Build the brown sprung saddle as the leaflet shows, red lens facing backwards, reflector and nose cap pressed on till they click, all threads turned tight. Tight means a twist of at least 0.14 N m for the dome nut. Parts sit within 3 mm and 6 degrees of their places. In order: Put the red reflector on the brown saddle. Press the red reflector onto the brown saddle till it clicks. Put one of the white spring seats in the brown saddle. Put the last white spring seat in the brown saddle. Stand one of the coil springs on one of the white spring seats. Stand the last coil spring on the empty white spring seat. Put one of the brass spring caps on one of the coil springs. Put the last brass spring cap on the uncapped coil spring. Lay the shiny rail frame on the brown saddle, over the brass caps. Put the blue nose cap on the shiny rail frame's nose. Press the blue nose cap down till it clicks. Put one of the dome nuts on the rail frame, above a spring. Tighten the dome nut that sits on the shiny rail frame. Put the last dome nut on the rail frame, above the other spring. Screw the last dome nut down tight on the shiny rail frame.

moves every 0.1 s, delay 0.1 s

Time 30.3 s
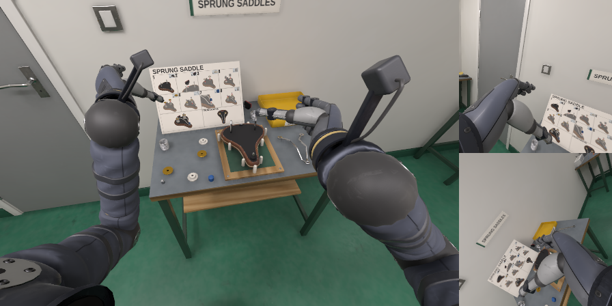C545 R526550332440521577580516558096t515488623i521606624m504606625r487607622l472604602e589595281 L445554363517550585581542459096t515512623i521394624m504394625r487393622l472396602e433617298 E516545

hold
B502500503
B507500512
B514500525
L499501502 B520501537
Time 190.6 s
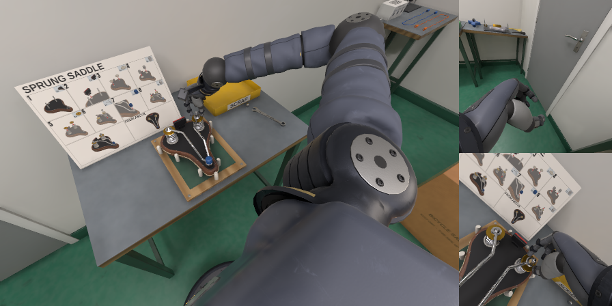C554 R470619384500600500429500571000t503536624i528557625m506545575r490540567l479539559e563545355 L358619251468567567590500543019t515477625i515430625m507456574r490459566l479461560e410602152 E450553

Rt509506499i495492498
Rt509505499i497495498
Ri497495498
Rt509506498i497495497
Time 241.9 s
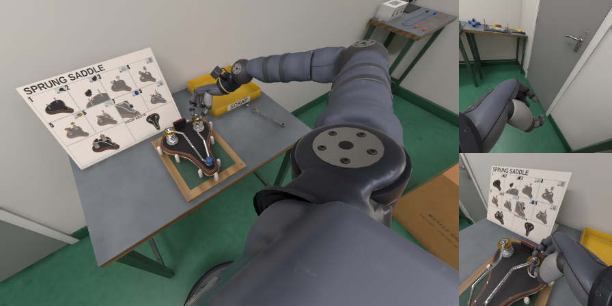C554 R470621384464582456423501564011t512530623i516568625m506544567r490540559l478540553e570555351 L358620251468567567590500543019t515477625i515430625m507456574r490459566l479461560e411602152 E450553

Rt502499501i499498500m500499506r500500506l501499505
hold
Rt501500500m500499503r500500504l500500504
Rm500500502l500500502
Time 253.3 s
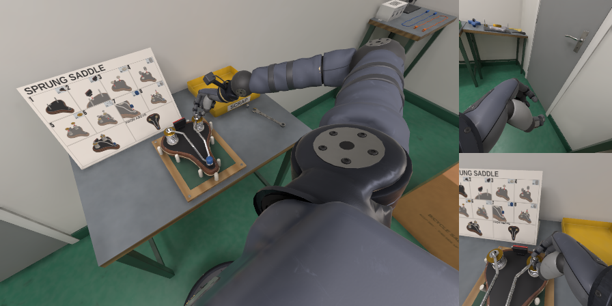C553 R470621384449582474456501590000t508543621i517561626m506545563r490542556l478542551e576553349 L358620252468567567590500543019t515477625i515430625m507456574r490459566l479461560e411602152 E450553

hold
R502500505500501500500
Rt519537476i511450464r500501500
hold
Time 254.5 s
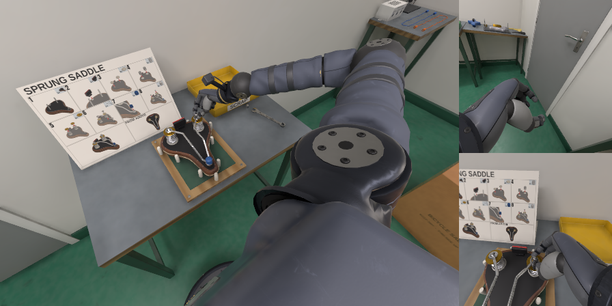C553 R470621384448582475457501590000t509543621i517562626m506545563r490543556l478542551e576553348 L358620252468567567590500543019t515477625i515430625m507456574r490459566l479461560e411602152 E450553

Rt520537475i512451466
Rt518534480i510452469
Rt510517493i503476491
Rt500499500i500501500
Rt500499500i499502500
Rt500498500i499504500
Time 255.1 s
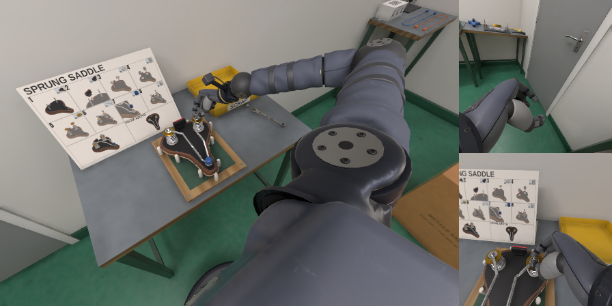C554 R470621384448582475457501590000t509540622i517563626m506545563r490543556l478542551e576553348 L358620251468567567590500543019t515477625i515430625m507456574r490459566l479461560e411602152 E450553

Rt500497500i499503500
Rt503491501i499504499m500499504r500499502l500499501
Rt505489502i498502499m500500506r500498506l501498506
Rt505491502i499499499m500500506r500499504l500499504
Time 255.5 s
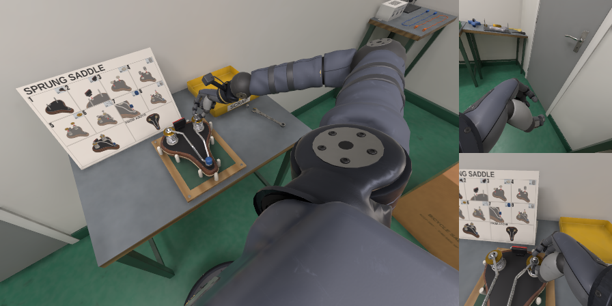C554 R470622384448582475457501590008t511532623i516567626m506544566r490542558l478540552e576553348 L358620251468567567590500543019t515477625i515430625m507456574r490459566l479461560e411602152 E450553

Rt503496502i499498500m500500503r500498506l500499503
Rt502499501m500500502r500499505l500500502
Rm500500502
Rm500500502
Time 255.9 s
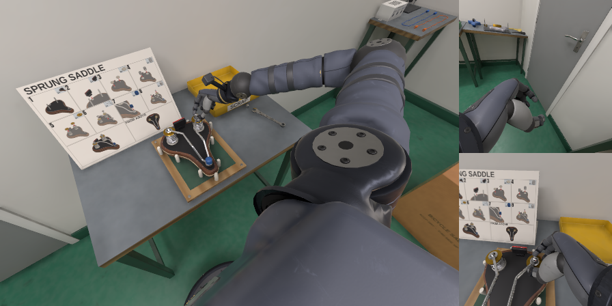C554 R470621384448582475457501590012t515528624i515566626m506544570r490540565l478540557e576553348 L358620251468567567590500543019t515477625i515430625m507456574r490459566l479461560e411602152 E450553

Rm500500502r500500501l501500502
Rm500500502
Rm500500502
R500500502501497499500m500500502l500500501
R501500504501491499500m500500502
R500499505501486499500l500499501
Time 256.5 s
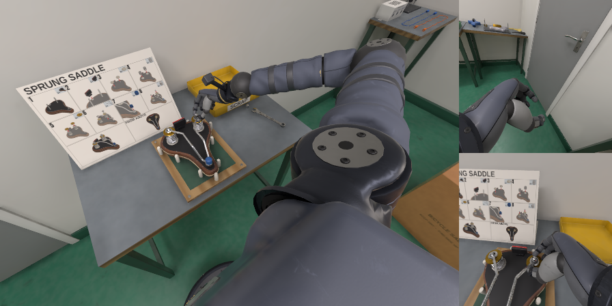C553 R470622384450582474454500589011t515528624i515566626m506544573r490540566l479540559e575553349 L358620251468567567590500543019t515477625i515430625m507456574r490459566l479461560e411602152 E450553

R499499504502483499500
R499499502502482499500
R499499501502482499500
R498499500502481499500
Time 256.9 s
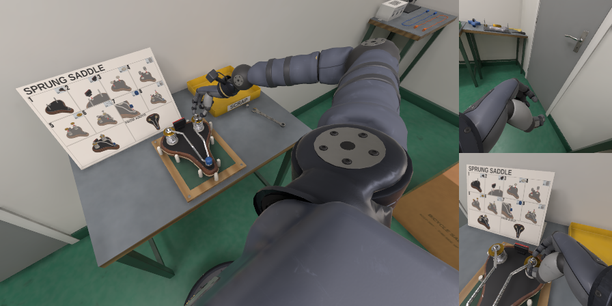C554 R470621386459584464434499575011t515528624i515566626m506544574r490540566l479539559e572554350 L358620251468567567590500543019t515477625i515430625m507456574r490459566l479461560e411602152 E450553

R498499500501480499500
R498498500501480499500
R498498500502480499500
R498499500502481498500
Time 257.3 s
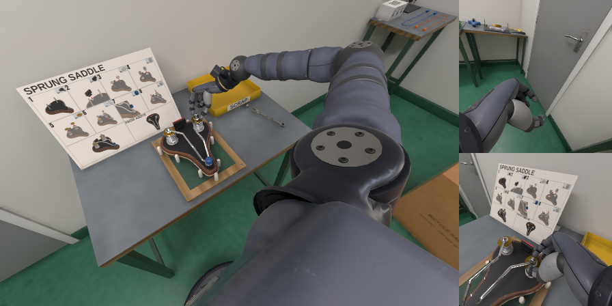C554 R470621385472585455415499552011t515528624i515566626m506544574r490540566l479539559e566557353 L358620251468567567590500543019t515477625i515430625m507456574r490459566l479461560e411602152 E450553

R498500501502481498500
R498500501502481499500
R498500500502481500500
R498500500502481500500
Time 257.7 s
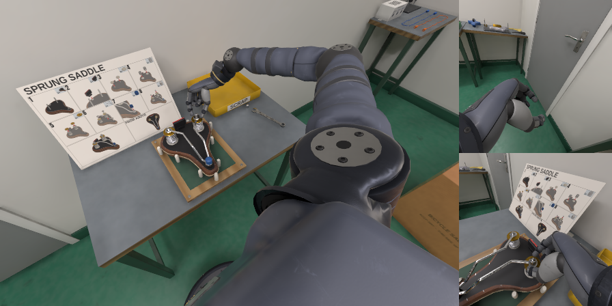C554 R470621385487587452403500526011t515528624i515566626m506544574r490540566l479539559e558560356 L358620251468567567590500543019t515477625i515430625m507456574r490459566l479461560e411602152 E450553

R499501500502480499500e474503507
R498500500502480500500
R498500500502481500500
R498501499502481500500
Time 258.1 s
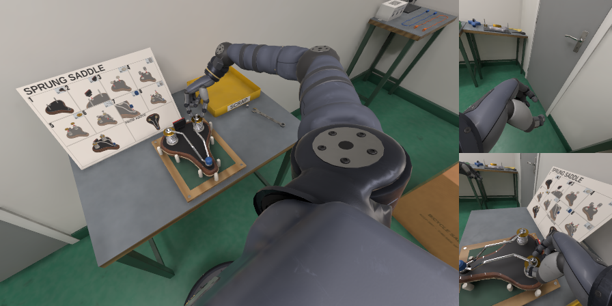C554 R469621385501588453400499497011t515528624i515566626m506544574r490540566l479539559e547562359 L358620251468567567590500543019t515477625i515430625m507456574r490459566l479461560e411602152 E450553

R498500499502481500500
R498500499502481500500
R498501499502481500500
R499501499502481500500
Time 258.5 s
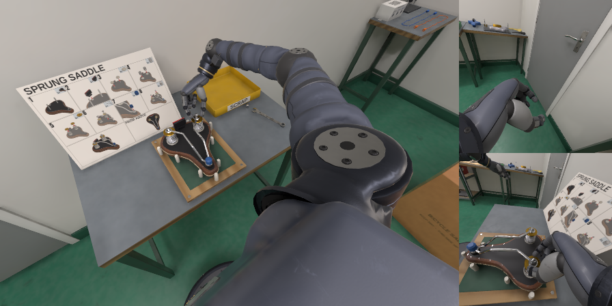C554 R469621385513590458405499468011t515528624i515566626m506544574r490540566l479539559e534564360 L358620251468567567590500543019t515477625i515430625m507456574r490459566l479461560e411602152 E450553

R499500499501482500500
R499500500501485500500
R499500500501491500500
hold
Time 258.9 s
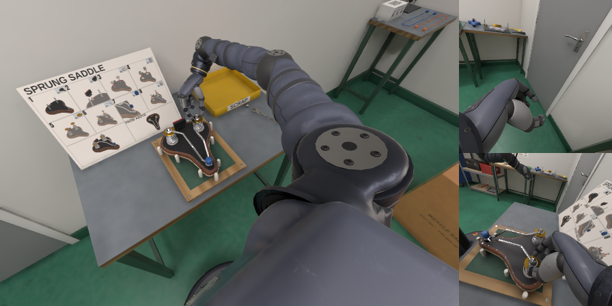C554 R469621385522590464416499446011t515528624i515566626m506544574r490540566l479539559e525564359 L358620251468567567590500543019t515477625i515430625m507456574r490459566l479461560e411602152 E450553

hold
Rt500504500i500495500
Rt500505500i500494500
Ri501494500
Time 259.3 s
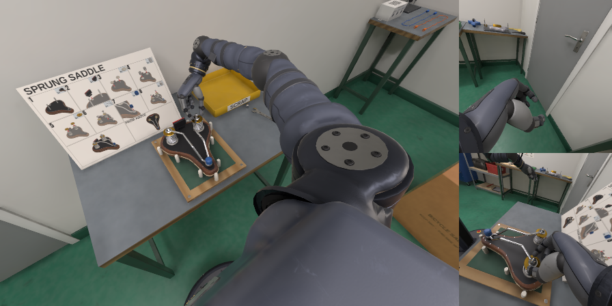C554 R469621385523591464416500446008t515530624i515563626m506544574r490540566l479539559e524564359 L358620251468567567590500543019t515477625i515430625m507456574r490459566l479461560e411602152 E450553

Rt500504500i501493500
Rt500504500i501495500
Rt500504500i500499499
Rt501509497i502487495
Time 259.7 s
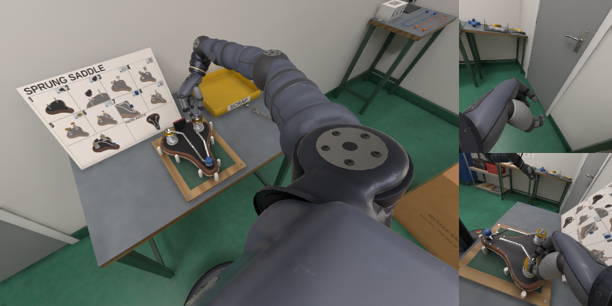C553 R469621385523591464416500446002t515534625i516559627m506544574r490540566l479539559e524564359 L358620251468567567590500543019t515477625i515430625m507456574r490459566l479461560e411602152 E450553

Rt503527488i506469485m500500497r500500498l500501498
Rt506542475i510455471r500500497l501500497
Rt507545470i511452465m500500497l501501497
R501500500500501499500t507545471m500500497r500500497l501501497
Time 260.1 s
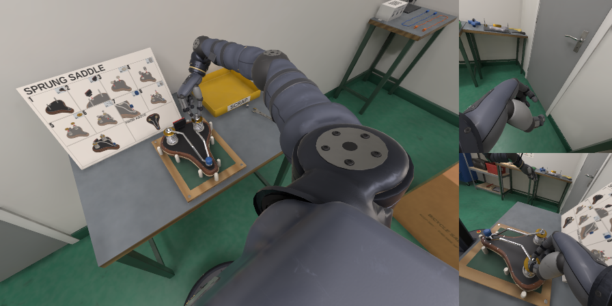C554 R469621385523591464416500446000t515536624i516558626m506544572r490540564l479539557e525564359 L358620251468567567590500543019t515477625i515430625m507456574r490459566l479461560e411602152 E450553

R501501500500507499500i512451464m500500497r500500497e512496501
R500501499501513499500t507542473i512450463m500500497l500500498
R501500499501516500500m500500497r500500497l500500498
R500500500500517500500
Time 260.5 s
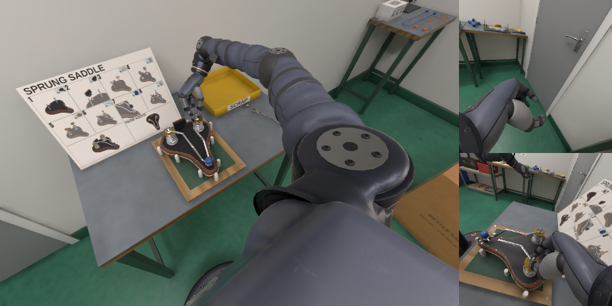C553 R469621385518591462410500457000t513538623i516560626m507544568r490540561l479540554e533563360 L358620252468567567590500543019t515477625i515430625m507456574r490459566l479461560e411602152 E450553

R500500500500517499500i512449463m500500497r500501497l500501498
R500500500501517499500
R500500501501518500500t511541474m500500497l500501498
R500500501500518500500r499501499
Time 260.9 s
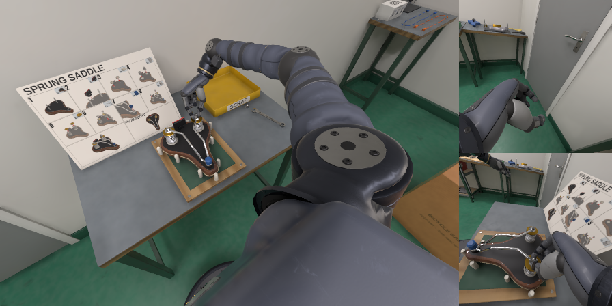C553 R470621385508591458402500481000t510540622i516560626m507544565r490541558l479541552e545562359 L358620252468567567590500543019t515477625i515430625m507456574r490459566l479461560e411602152 E450553

R500500501500517500500
R500500501501517500500t515539475m500501499r499501499
R500500501501518500500
R500500502500517500500
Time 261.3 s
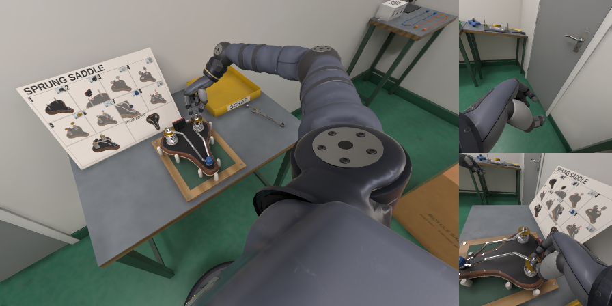C553 R470621385497590458400500507000t507541621i517560626m507545563r490542557l478541551e555561357 L358620252468567567590500543019t515477625i515430625m507456574r490459566l479461560e411602152 E450553

R500500502500510500500t518538476i511449462r500501499
R499500503501504500500
hold
Rt520537476i511449462
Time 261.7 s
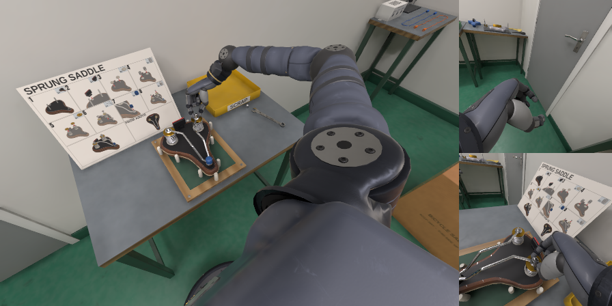C553 R470621385492590458402500519000t506542621i518560626m507545563r490543556l478541551e558560356 L358620252468567567590500543019t515477625i515430625m507456574r490459566l479461560e411602152 E450553

hold
Rt522537476
hold
hold
R499501500500500500500t522538475i512449462
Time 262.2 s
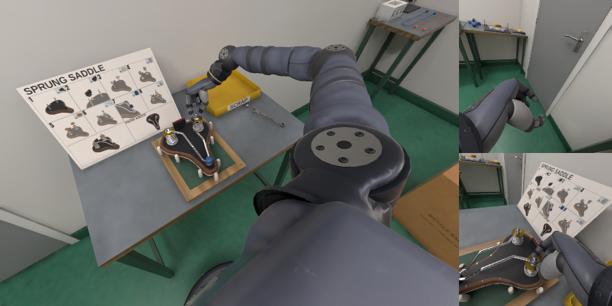C553 R470621385492590458402500519000t507542621i518560626m507545563r490543556l478541551e558560356 L358620252468567567590500543019t515477625i515430625m507456574r490459566l479461560e411602152 E450553

hold
hold
hold
R499500500500500500500
hold
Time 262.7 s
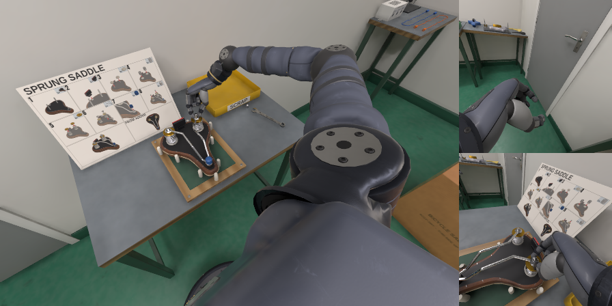C553 R470621384491590457402499519000t507542621i517560626m507545563r490543556l478541551e558560356 L358620251468567567590500543019t515477625i515430625m507456574r490459566l479461560e411602152 E450553

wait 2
Rt517529485i507459476
Rt506509497i501487496
Rt500499500i500501500
Rt501498500i500503500
